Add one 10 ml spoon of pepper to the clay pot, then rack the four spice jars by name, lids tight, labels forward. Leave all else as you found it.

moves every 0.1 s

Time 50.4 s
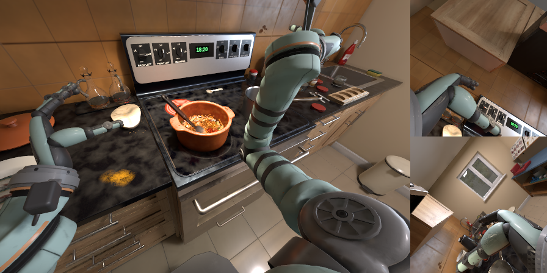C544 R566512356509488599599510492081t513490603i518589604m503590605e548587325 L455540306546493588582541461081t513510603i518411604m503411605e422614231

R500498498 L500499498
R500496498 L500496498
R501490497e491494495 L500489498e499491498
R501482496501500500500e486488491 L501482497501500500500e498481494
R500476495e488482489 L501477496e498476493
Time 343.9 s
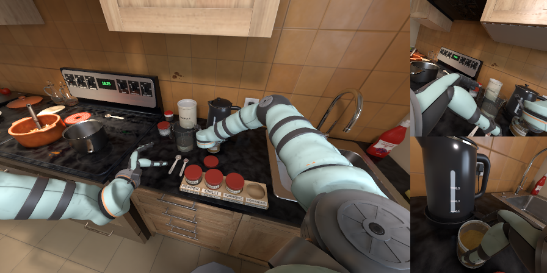C538 R515631402478584550591500540063t512502605i518577606m503578605e550548340 L461592341566533567565519427081t513511603i518413605m503410605e405534264

R504463496i499483500 L500494508499504500500
R503455494500499501500 L501493511499505500500
R500451492501497502500 L501492512498505500500
R494449489501493504500 L501492512498505499500
R485448484501488507500 L501492512499505499500
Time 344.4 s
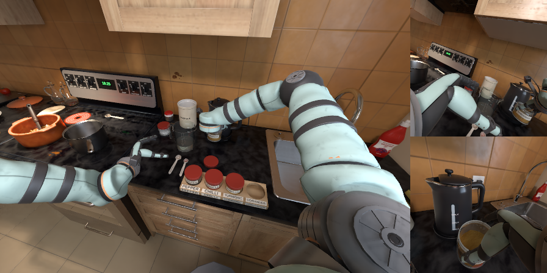C538 R514606398470582548588504548063t513502605i518577606m503578605e560532337 L462589348573534560558516420081t513511603i518413605m503410605e407531265

R477449480501484509500 L501493512499505500500
R471452476500483510500 L501493512498505500500
R466456473500485511500e513482489 L501493513498505500500
R461463468500488510500 L500493513498505500500
R457473464500492508500 L500493512498505500500
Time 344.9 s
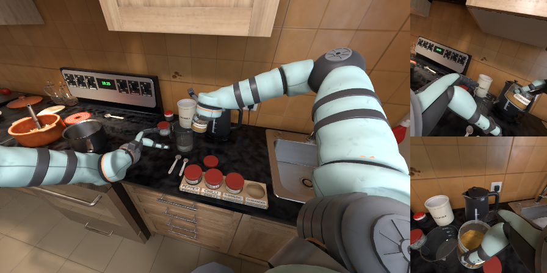C538 R495583384444574538570518569063t512502605i518577606m503578605e569520330 L463586356578536551550513414081t513511603i518413605m503410605e408530266

R454482461500496507500 L500492512499505500500
R457489462499498505500 L500493511499505500500
R467492469499499504500 L500494508499504500500
R478494478 L501496505
R490497489 L501497501500501500500
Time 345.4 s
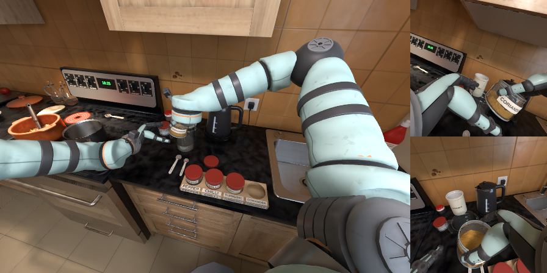C538 R478578368438570536567524571063t512502605i518577606m503578605e558517331 L464584361582537544544511411081t513511603i518413605m503410605e409532267

L501497499
hold
hold
hold
R500498498
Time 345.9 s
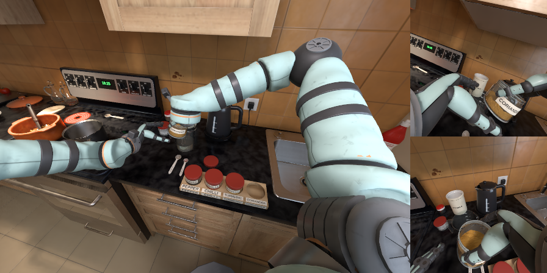C538 R477578368437570535567524571063t512502605i518577606m503578605e557517331 L463584362582537544543511411081t513511603i518413605m503410605e409532267

L500499497
hold
hold
hold
hold
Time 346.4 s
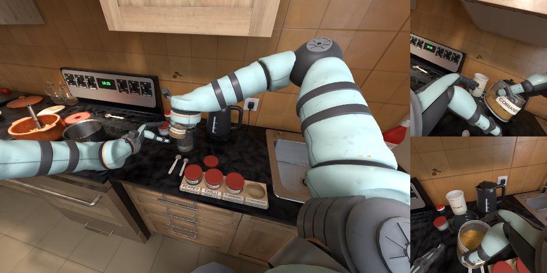C538 R478578368437570535567524571063t512502605i518577606m503578605e557517331 L464584361582537544543511411081t513511603i518413605m503410605e409532267

hold
hold
hold
hold
Rt503530497i499484500
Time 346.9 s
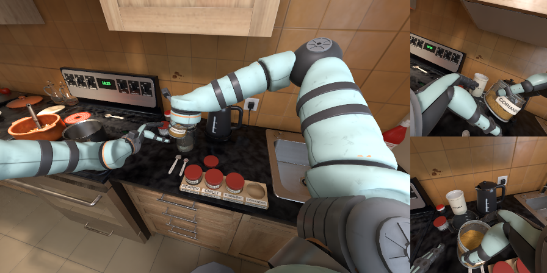C538 R478578368437570535567524571063t513502605i518577606m503578605e557517331 L464584361582537544543511411081t513511603i518413605m503410605e409532267

hold
hold
hold
hold
hold
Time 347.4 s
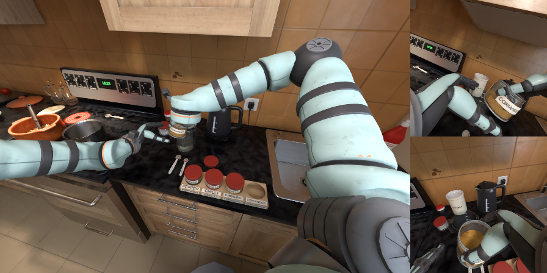C538 R478578368437570535567524571063t514502605i517577606m503578605e557517331 L464584361582537544543511411081t513511603i518413605m503410605e409532267

hold
hold
Rt501529497m501487499
hold
hold
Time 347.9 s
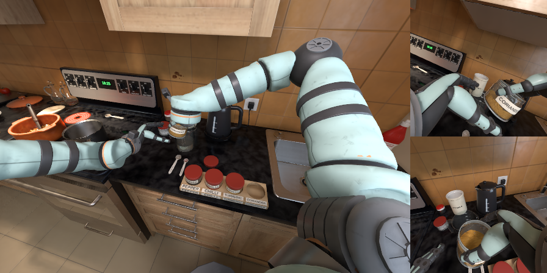C538 R478578368437570535567524571063t514502605i517577606m503578605e557517331 L464584361582537544543511411081t513511603i518413605m503410605e409532267

hold
hold
hold
hold
Rt500529497
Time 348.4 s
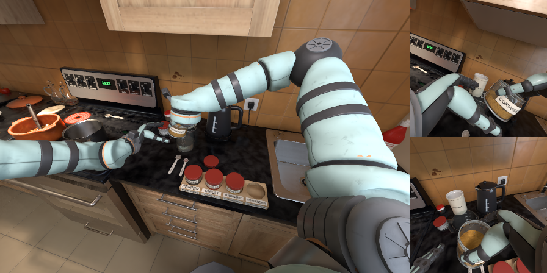C538 R478578368437570535567524571063t514502605i517577606m503578605e557517331 L464584361582537544543511411081t513511603i518413605m503410605e409532267

hold
hold
R489496493500500501500
R478495489499500502500
R475495487499500502500
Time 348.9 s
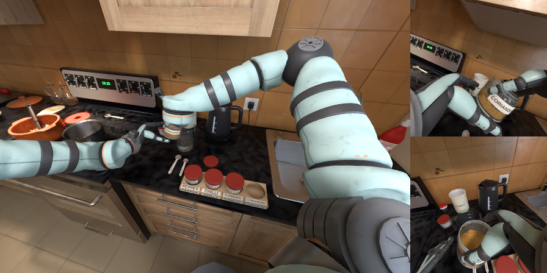C538 R471578365436569535566526570063t513502605i517577606m503578605e552516332 L463584361582537544543511411081t513511603i518413605m503410605e409532267

R475494487499499502500
R475494487499499502500
R477495487 L500498498
R487496492500500501500
hold
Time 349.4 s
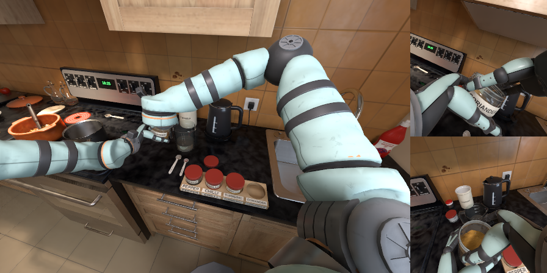C538 R462576360435568534566528570063t511503605i517578606m503579605e543516332 L463584361582537544544511411081t513511603i518411604m503410605e409532267

R499497498
R499497499500499501500
R499498499
Lt499499500
hold
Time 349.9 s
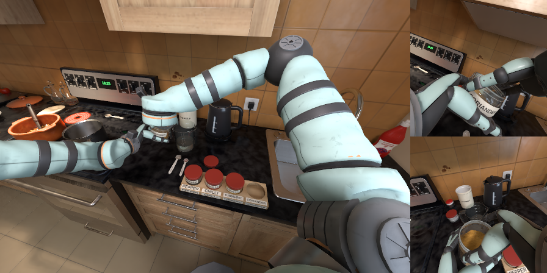C538 R461576360434568533565529570063t511503605i517578606m503579605e543516332 L463584361582537544544511411081t513511603i518410604m503410605e408532267

Rt505528498i498483500m502486499
hold
Lt500490502i500501500m500505500
hold
Lt500496501m500505500
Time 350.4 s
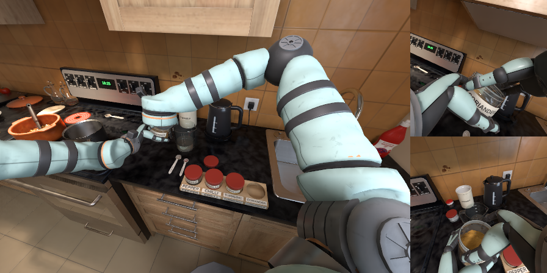C538 R461576360434568533565529570063t512503605i517578606m503578605e543516332 L463584361582537544544511411081t512505604i517410604m504415605e409532267

Lm500505500
Lm500505500
Lm500505500
Lm500505500
Lm500505500
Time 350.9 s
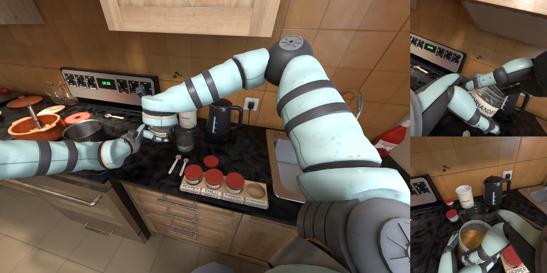C538 R461576360434568533565529570063t512503605i517578606m503578605e543516332 L463584361582537544544511411079t512507604i517410604m504422605e409532267

Lm500505500
Lm500505500
Lm500505500
Lm500505500
Lm500505500
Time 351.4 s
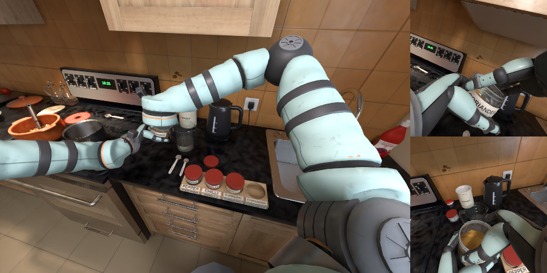C538 R461576360434568533565529570063t512503605i517578606m503578605e543516332 L463584361582537544544511411076t512508604i517410604m504428605e409532267

Lt501484503i500509503
Lt501466501i500520505m500509499
Lt503451495i500531504m500514497
Lt503454493i499531503m500515496
Lt503457492i499531502m500517496
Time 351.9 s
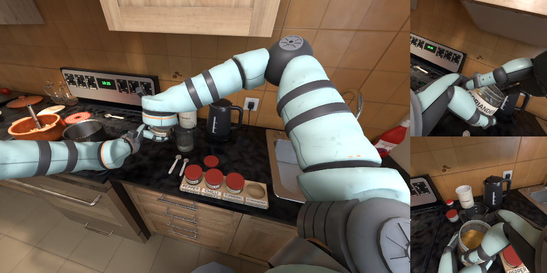C538 R461576360434568533565529570063t513503605i516578606m503578605e543516332 L463584361582537544544511411061t513496604i517416606m504428605e408532267

Lt503458491i499531501m500519496
Lt503458490i500531499m500520495
Rt501528497i500482500
Lt503457489i500528497m500521495
hold
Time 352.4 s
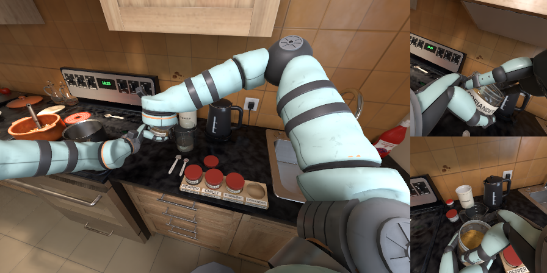C538 R461576360434568533565529570063t513503605i517578606m503578605e543516332 L463584361582537544544511411054t514494604i518425605m503429605e409532267

Lt503457488i499527497m501523494
hold
Lt503457487m500524494
hold
hold
